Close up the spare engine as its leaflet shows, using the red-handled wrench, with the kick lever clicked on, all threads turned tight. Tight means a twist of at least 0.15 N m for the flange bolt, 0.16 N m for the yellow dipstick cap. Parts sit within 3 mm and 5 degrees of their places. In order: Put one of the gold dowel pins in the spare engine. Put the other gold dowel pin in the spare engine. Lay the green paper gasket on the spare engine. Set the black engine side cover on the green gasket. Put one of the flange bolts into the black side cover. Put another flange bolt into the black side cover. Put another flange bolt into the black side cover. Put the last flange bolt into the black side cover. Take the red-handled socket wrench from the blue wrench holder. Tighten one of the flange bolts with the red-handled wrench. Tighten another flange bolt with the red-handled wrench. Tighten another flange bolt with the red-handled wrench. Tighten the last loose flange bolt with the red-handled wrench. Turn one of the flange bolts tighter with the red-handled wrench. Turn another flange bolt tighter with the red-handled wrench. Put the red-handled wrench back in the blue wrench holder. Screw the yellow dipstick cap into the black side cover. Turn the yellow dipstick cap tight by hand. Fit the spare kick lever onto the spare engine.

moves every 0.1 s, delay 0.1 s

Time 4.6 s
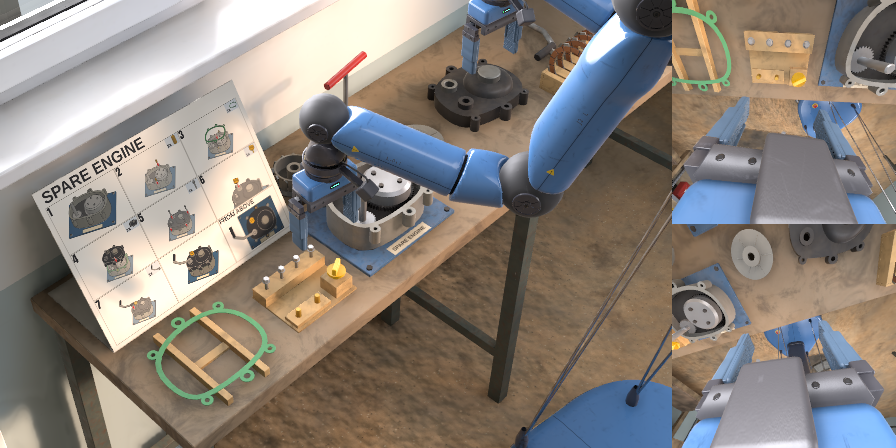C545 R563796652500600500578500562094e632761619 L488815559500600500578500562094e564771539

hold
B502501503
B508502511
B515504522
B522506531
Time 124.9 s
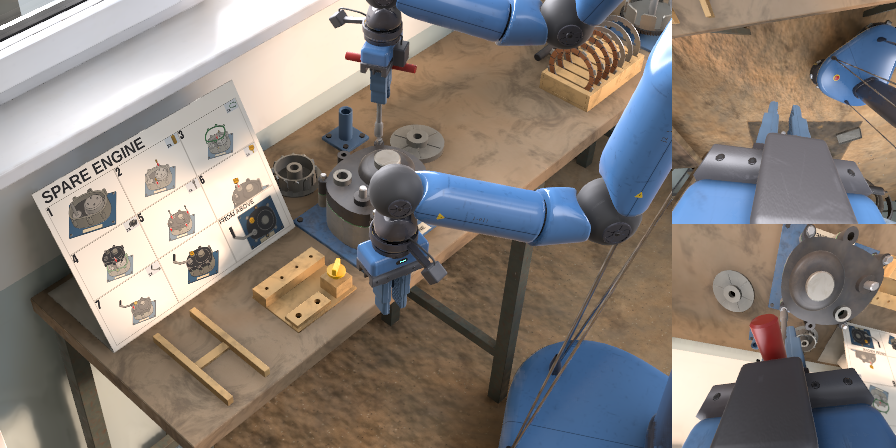C545 R512806637500600500467500406009e591763635 L514814518500600500588500547019e591773527

hold
hold
R500499499
R500499499500499500500
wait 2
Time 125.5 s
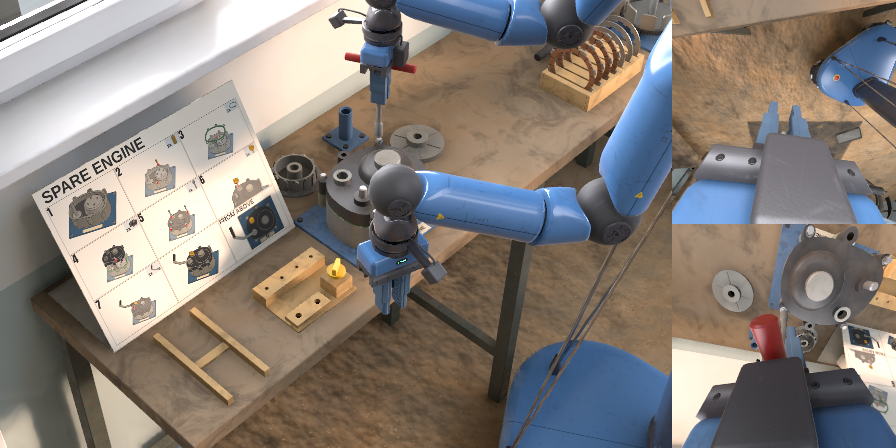C545 R512806636500600500468500405009e591763635 L514814518500600500588500547019e591773527

R502502500
R503504500
R503505500
R502505500
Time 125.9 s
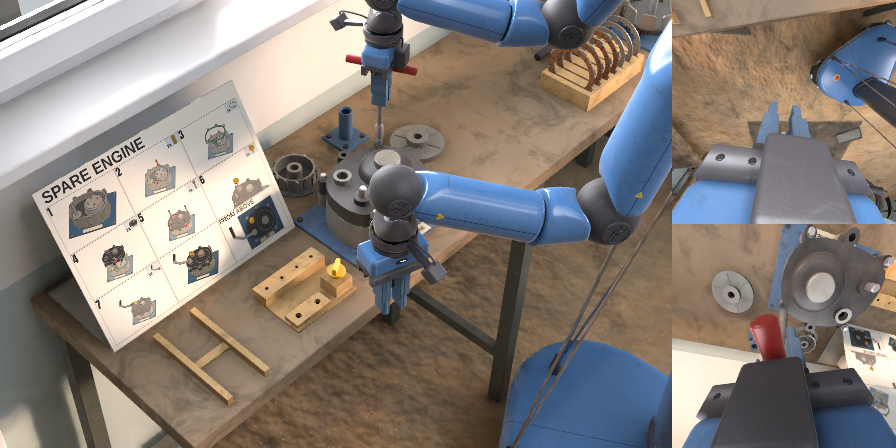C545 R513808636500600500468500405009e591764635 L514814518500600500588500547019e591773527

R501505500
R500504500
R501502500
R501500500
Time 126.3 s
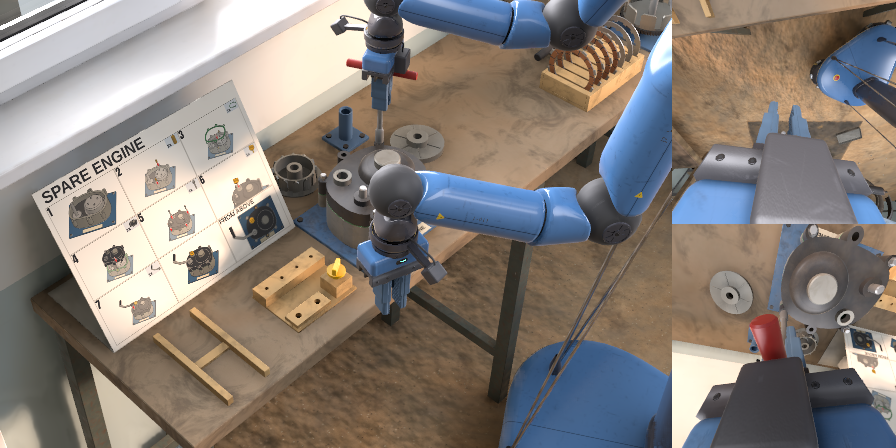C545 R513810636500600500468500405009e592764635 L514814518500600500588500547019e591773527

hold
hold
R500500500500523500500
R500500500500545500500
R500500500500552500500
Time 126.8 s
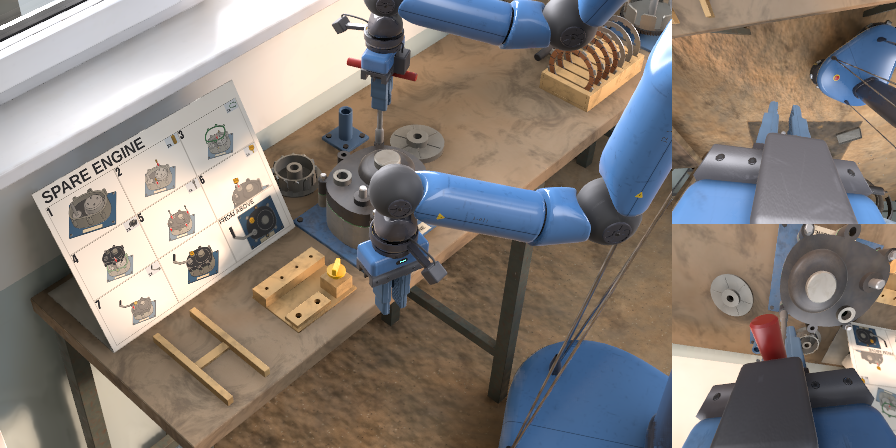C545 R513810636500600500454500411009e592764635 L514814518500600500588500547019e591773527

R499500500500553499500
R499500500500554499500
R499500500501554500500
R500500500501553500500
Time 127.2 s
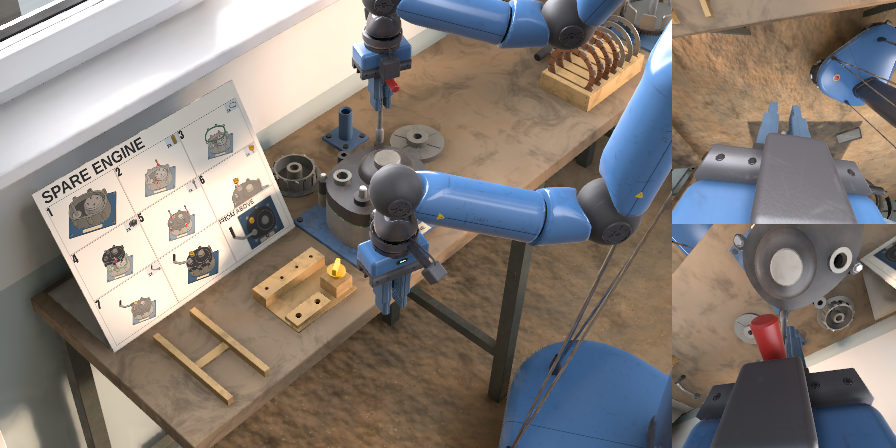C545 R512810636500600500404500472009e591764635 L514814518500600500588500547019e591773527

R499500500500553500500
R499500501500554500500
R499500501500554500500
R499500501500553500500
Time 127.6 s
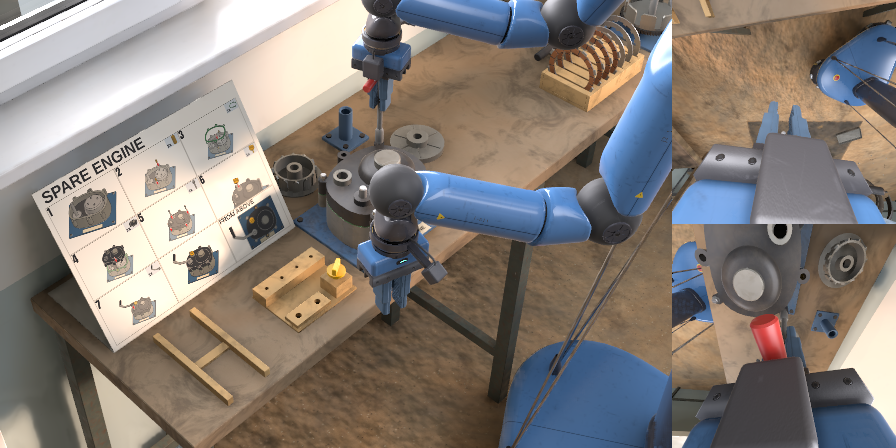C545 R512810636500600500414500552009e591763635 L514814518500600500588500547019e591773527

R500500501500553501500
R500500501500553501500
R500500501500554500500
R500500501500554500500
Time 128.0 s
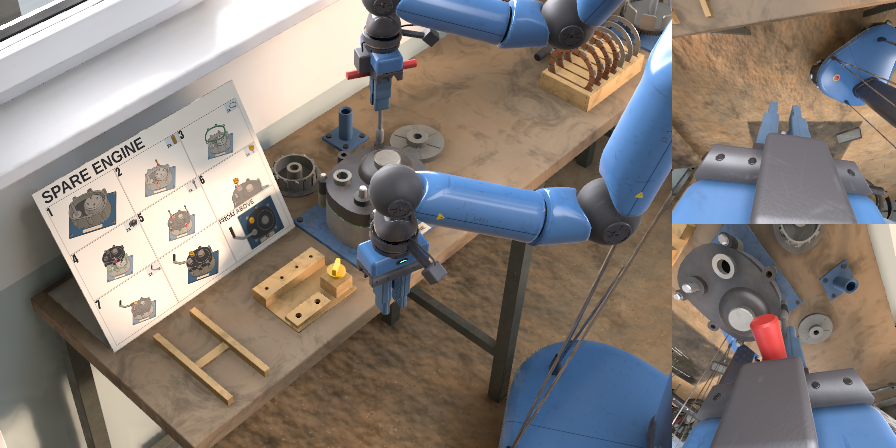C545 R512810636500600500479500598009e591763635 L514814518500600500588500547019e591773527

R500500501501553500500
R500500501501553500500
R500500501500553500500
R501500501500553500500
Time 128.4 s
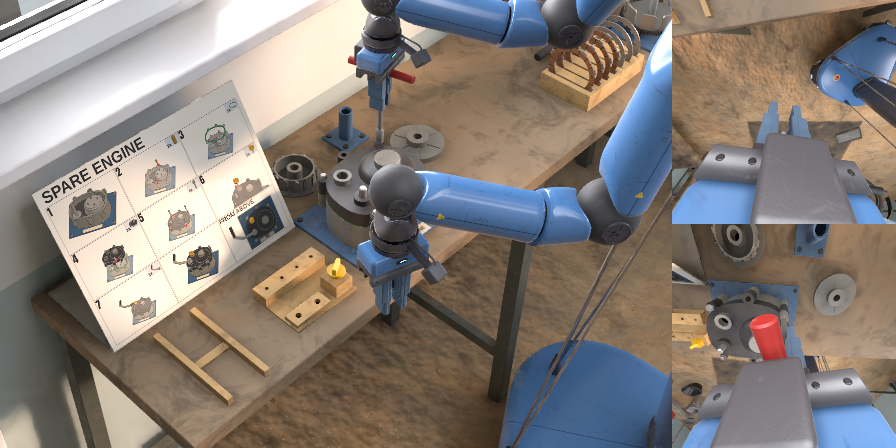C545 R512810637500600500558500581009e591763635 L514814518500600500588500547019e591773527

R501500501500554500500
R501500501501554500500
R501500501501553500500
R501500500501553500500
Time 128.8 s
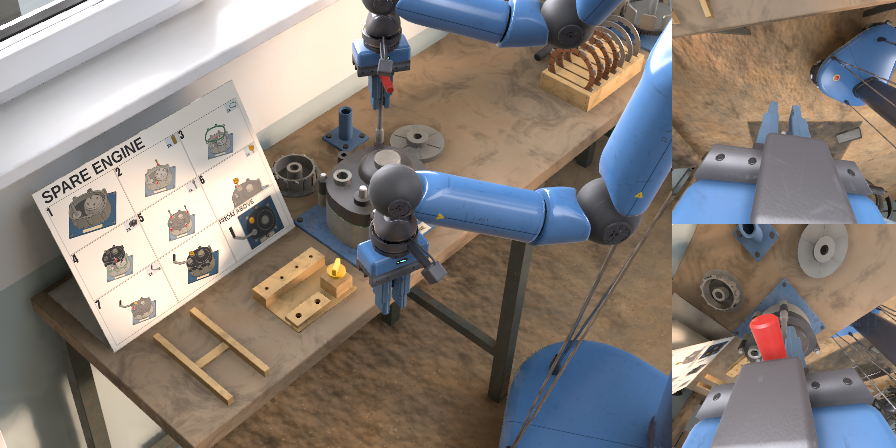C545 R512810637501600499599500512009e591763635 L514814518500600500588500547019e591773527

R501500500501554500500
R501500500501553500500
R501500500500553500500
R501500500501554500500
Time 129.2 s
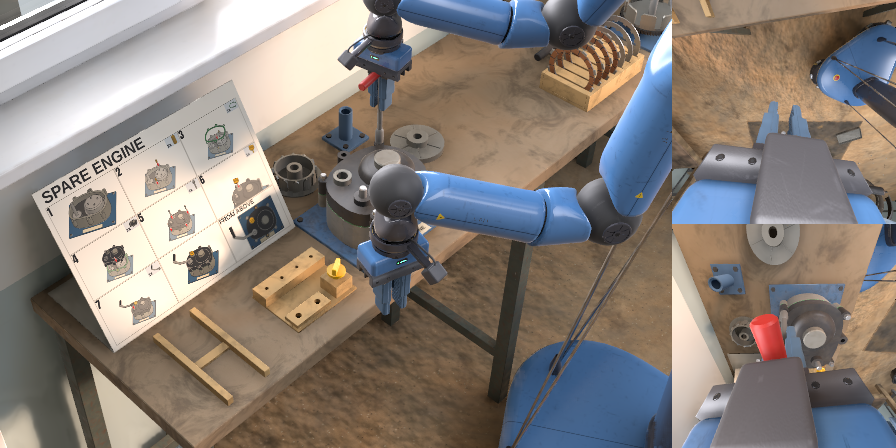C545 R513810637500600500577500436009e592764635 L514814518500600500588500547019e591773527

R501500500501550500500
R501500500501530500500
R500500500500510500500
R500500501500502499500
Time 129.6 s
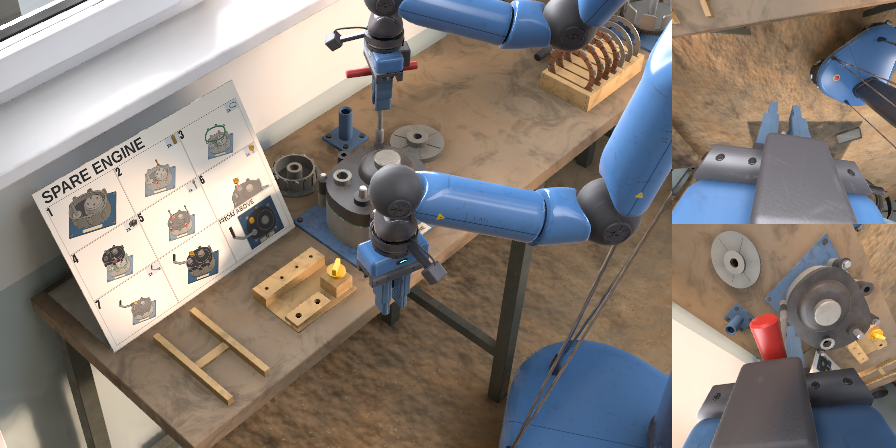C545 R513810636499600500520500402009e592764635 L514814518500600500588500547019e591773527

hold
hold
hold
hold
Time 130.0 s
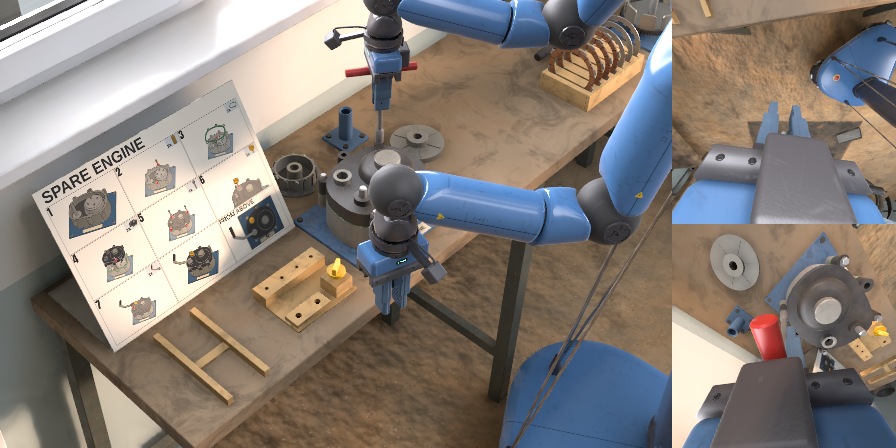C545 R513810637500600500518500402009e592764635 L514814518500600500588500547019e591773527

R500495500
R500491500501496500500
R500492501500475500500
R500496501500454500500
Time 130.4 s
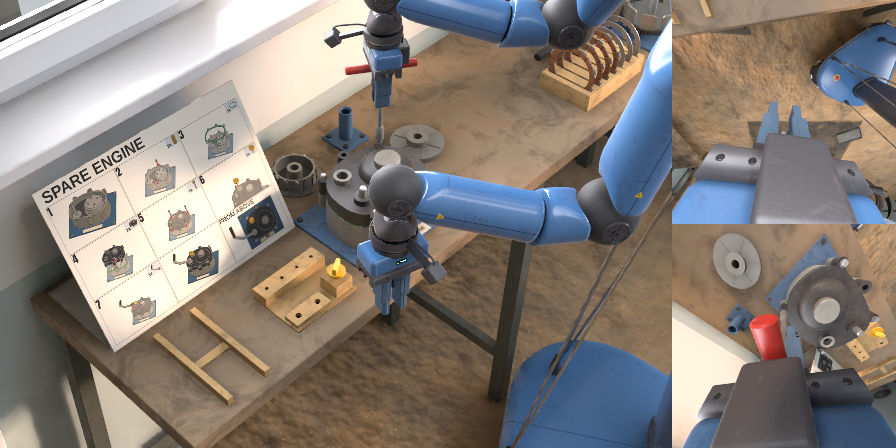C545 R513808637500600500526500404009e591764635 L513814518500600500588500547019e591773527

R500498500500446500500
R500499500500444500500
R500499500500443500500
R499499500500444500500
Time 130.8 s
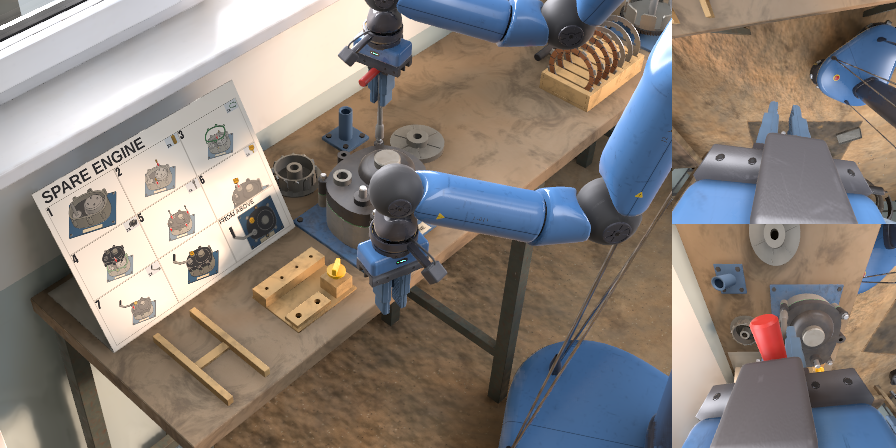C545 R513808637500600500589500454009e591763635 L514814518500600500588500547019e591773527

R499499500500444500500
R500499500499443500500
R500499500499443500500
R500499500500444500500
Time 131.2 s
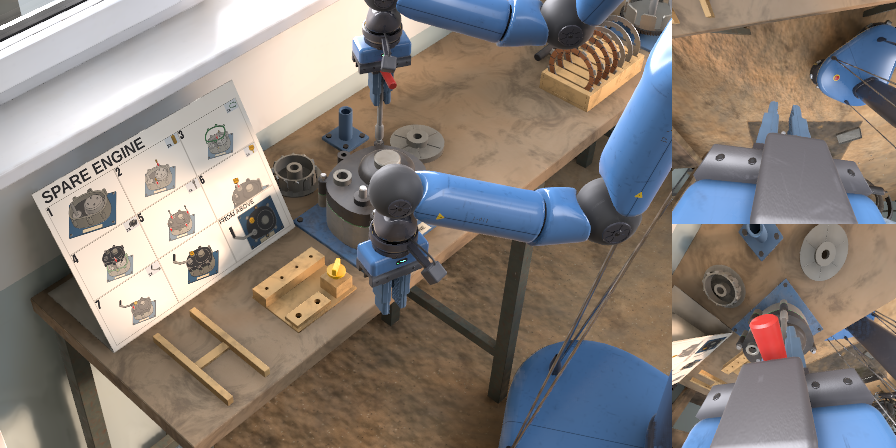C545 R512808637500600500592500539009e591763635 L514814518500600500588500547019e591773527

R499499499500444500500
R500499499500443500500
R500499499500443500500
R500499499500444500500
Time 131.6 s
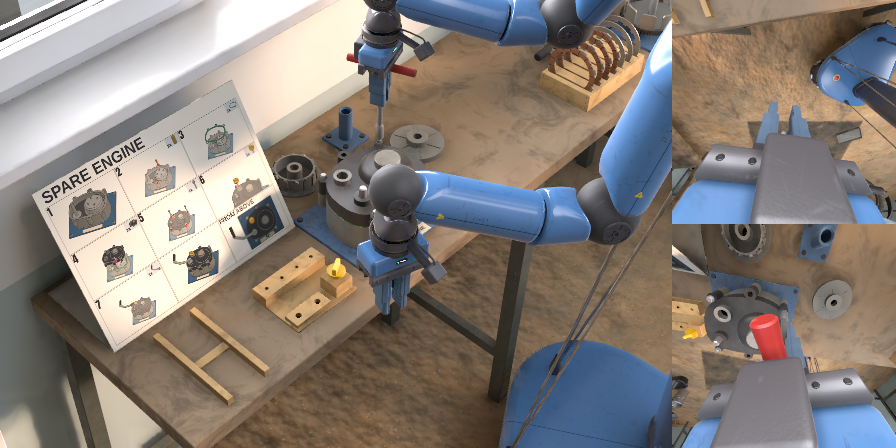C545 R512808637500600500529500596009e591763635 L514814518500600500588500547019e591773527

R500499499500444500500
R501499499500443500500
R501499499500443500500
R501499500500444500500
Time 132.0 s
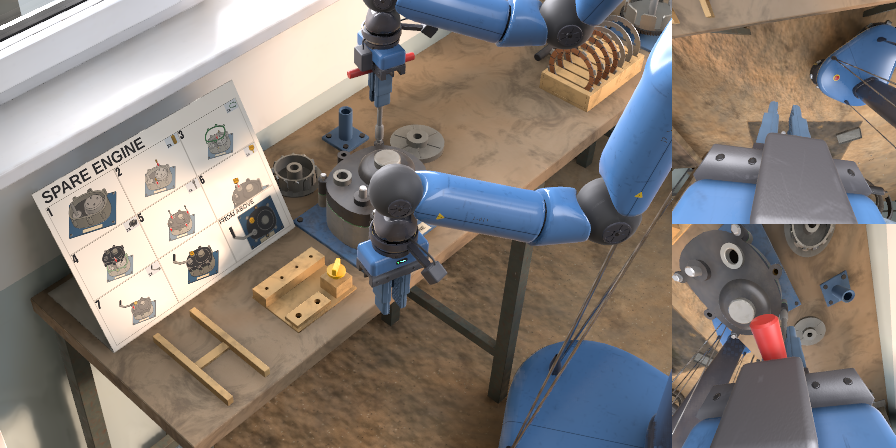C545 R512808636500600500446500584009e591763635 L514814518500600500588500547019e591773527

R501499500500444500500
R501499500500443500500
R501499499500443501500
R501499500500444501500
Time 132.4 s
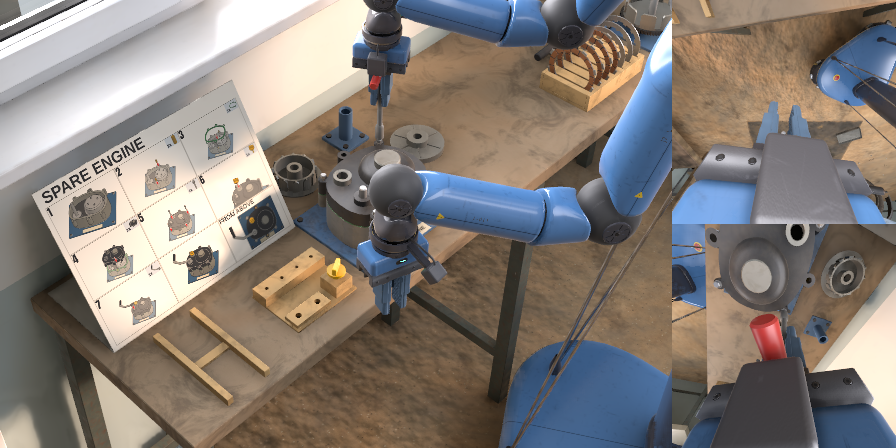C545 R512808636500600500401500512009e591763635 L514814518500600500588500547019e591773527

R501499500500444500500
R501499500500447500500
R501501500500467500500
R501504500
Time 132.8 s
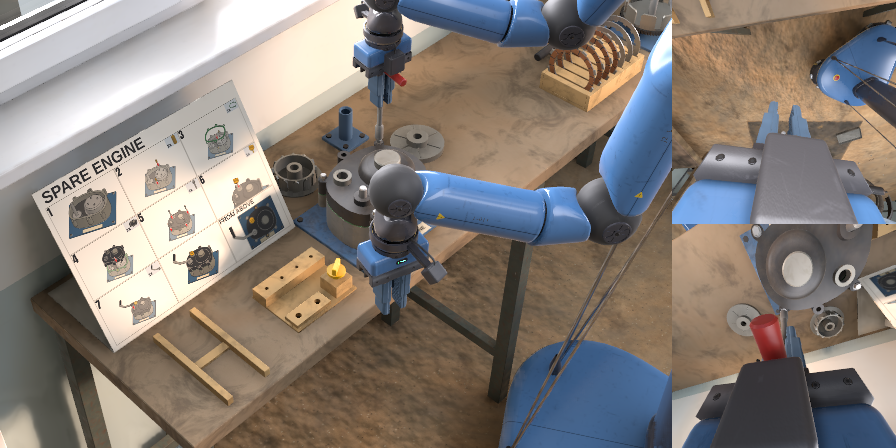C545 R512808636500600500422500438009e591764635 L514814518500600500588500547019e591773527

R500506500
R500505500500500500500
hold
hold
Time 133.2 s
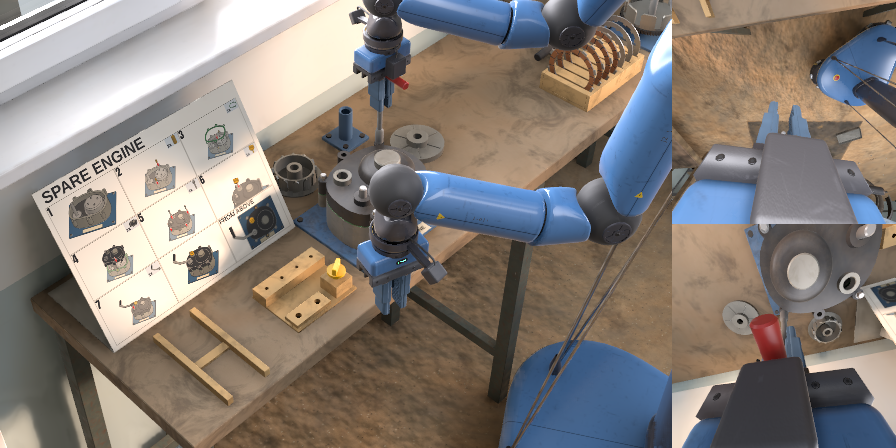C545 R513810636500600500424500435009e592764635 L514814518500600500588500547019e591773527

R500500500500524500500
R500500500500548500500
R500500500500556500500
R499500500500557500500
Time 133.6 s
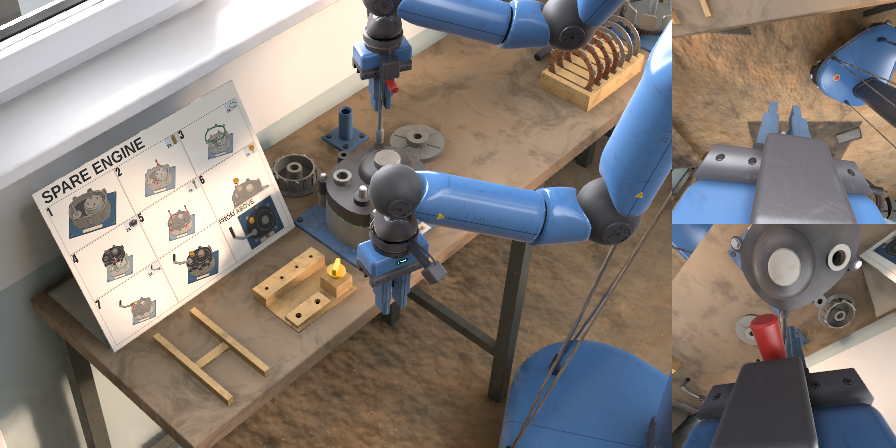C545 R512810636500600499403500476009e592764635 L514814518500600500588500547019e591773527

R499500500501556500500
R499500501500556500500
R499500501500557500500
R500500501500557500500
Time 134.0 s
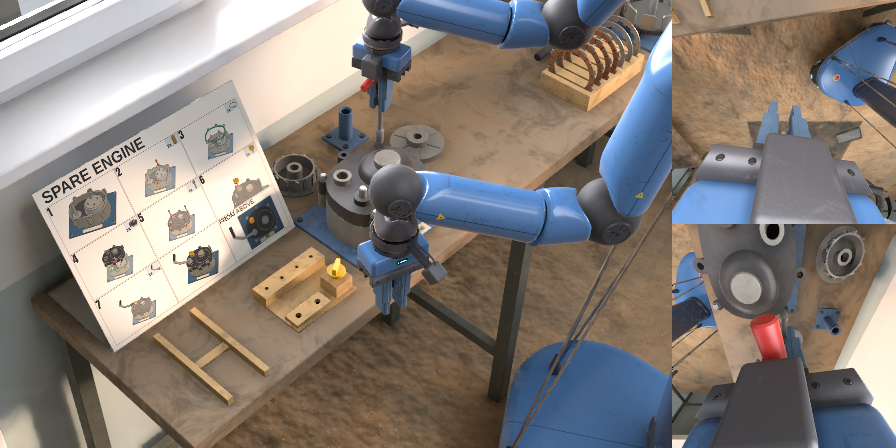C545 R512810636500600500419500559009e591764635 L514814518500600500588500547019e591773527

R500500501501556500500
R500500501500556500500
R500500501500557500500
R500500501500557500500
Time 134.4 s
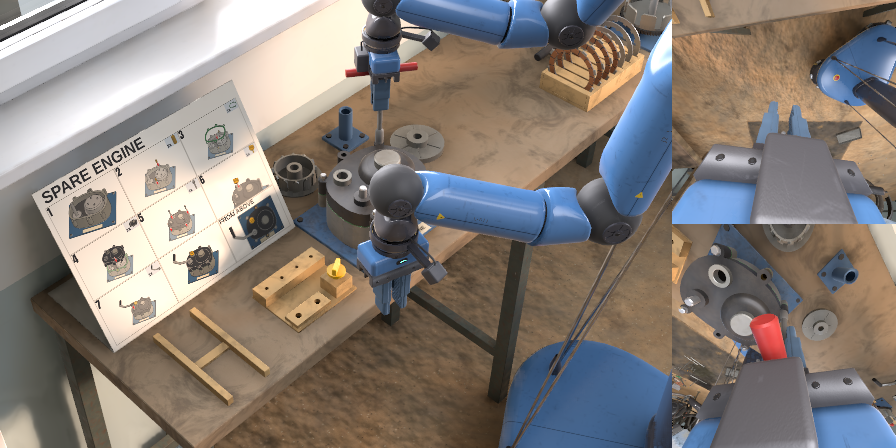C545 R512810636500600500493500600009e591764635 L514814518500600500588500547019e591773527

R500500501500556500500
R500500501500556500500
R500500501500557500500
R501500501500557500500
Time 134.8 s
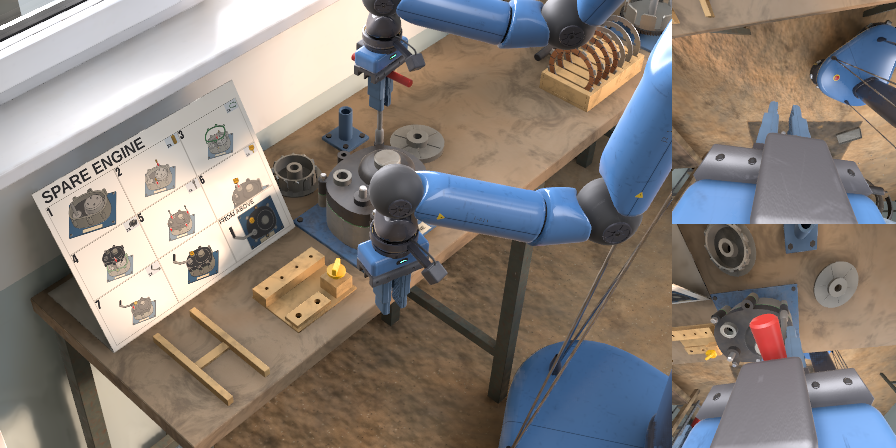C545 R512810637500600500572500569009e591764635 L514814518500600500588500547019e591773527

R501500501500557500500
R501500501500557500500
R501500500501556500500
R501500500501556500500
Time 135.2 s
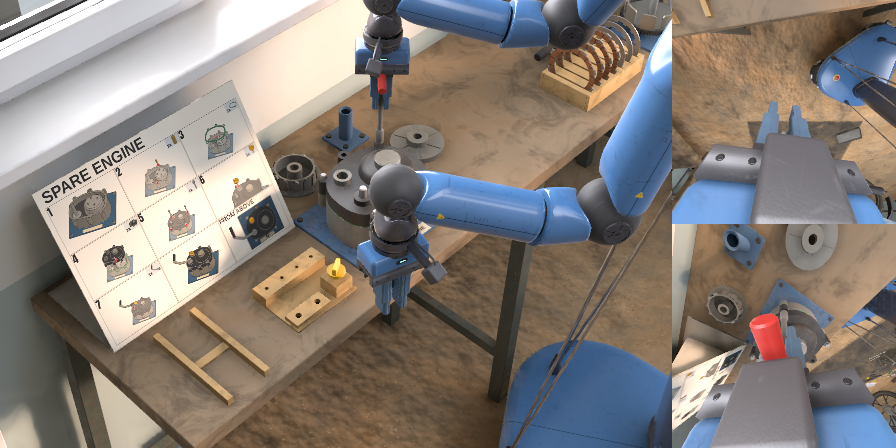C545 R512810637500600499599500489009e592764635 L514814518500600500588500547019e591773527

R501500500500557500500
R501500500500557500500
R501500500500556500500
R501500500501552500500
